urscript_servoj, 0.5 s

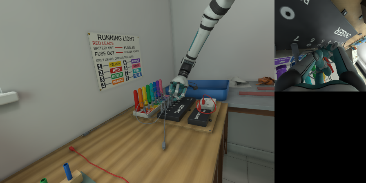R joints 37 55 84 42 61 -132, 596 -223 55, 22 58 -79, 33 72 62, 23, tips 0 31 93, 11 2 141, 10 -6 122, 7 -15 110, -11 2 141. Torso joints 660. Base. Camera 308 489 319, 59 -77 -24, -80 -58 -13
servoj([0.6538, 0.9656, 1.4684, 0.7415, 1.0675, -2.2978])
rq_move(217)
set_thumb([0.000, 0.031, 0.093])
set_index([0.011, 0.002, 0.141])
set_middle([0.010, -0.006, 0.122])
set_ring([0.007, -0.015, 0.110])
set_little([-0.011, 0.002, 0.141])
set_torso([0.660])
set_base([0.000, 0.000, 0.0000])

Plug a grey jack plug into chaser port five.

servoj([0.6521, 0.9692, 1.4690, 0.7417, 1.0630, -2.2979])
rq_move(216)
set_thumb([0.000, 0.028, 0.100])
set_index([0.018, -0.003, 0.141])
set_middle([0.006, -0.009, 0.116])
set_ring([0.013, -0.018, 0.100])
set_little([-0.017, -0.003, 0.141])
set_base([0.000, 0.000, 0.0001])
